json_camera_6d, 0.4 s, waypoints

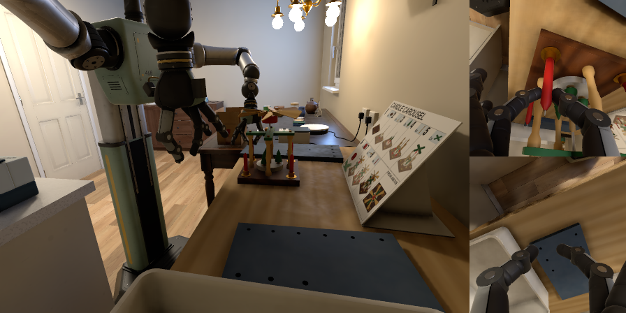R -94 -12 460, 5 94 33, 52 -31 80, 23, tips 0 -21 145, 23 102 129, 0 19 147, -23 102 129. L 74 -65 1007, 3 98 -18, 100 -2 3, 9, tips 0 13 145, 23 -82 143, 0 -14 147, -23 -82 143. Base. Camera 371, -5 -95 -32
{"right": {"position": [-0.094, -0.012, 0.460], "rotation": [-0.854, -0.127, 0.505, 0.518, -0.309, 0.798], "gripper": 0.023, "thumb": [0.000, -0.021, 0.145], "index": [0.023, 0.102, 0.129], "middle": [0.000, 0.019, 0.147], "ring": [-0.023, 0.102, 0.129]}, "left": {"position": [0.074, -0.065, 1.007], "rotation": [-0.024, 0.178, 0.984, 0.999, -0.022, 0.028], "gripper": 0.009, "thumb": [0.000, 0.013, 0.145], "index": [0.023, -0.082, 0.143], "middle": [0.000, -0.014, 0.147], "ring": [-0.023, -0.082, 0.143]}, "base": [0.000, 0.000, 0.000]}

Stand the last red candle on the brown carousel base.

{"right": {"position": [-0.094, -0.012, 0.460], "rotation": [-0.854, -0.128, 0.505, 0.518, -0.309, 0.798], "gripper": 0.023, "thumb": [0.000, -0.021, 0.146], "index": [0.023, 0.103, 0.130], "middle": [0.000, 0.019, 0.147], "ring": [-0.023, 0.103, 0.130]}, "left": {"position": [0.075, -0.056, 1.010], "rotation": [-0.023, 0.178, 0.984, 0.999, -0.023, 0.028], "gripper": 0.000, "thumb": [0.000, 0.006, 0.143], "index": [0.023, -0.083, 0.143], "middle": [0.000, -0.003, 0.143], "ring": [-0.023, -0.082, 0.143]}, "base": [0.000, 0.000, 0.000]}
